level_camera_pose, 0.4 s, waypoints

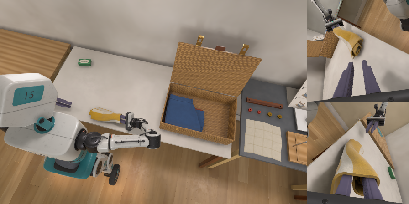R -258 1343 527, -87 33 37, 4 -71 71, 21. L -615 1339 619, 92 36 -15, -39 79 -47, 21. Base. Camera 1412, 3 90 44, 100 -3 0
R435836382413533537504429571021 L346835405592536485461579453021 B500500500

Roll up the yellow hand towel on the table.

L350833405588542478454586477021
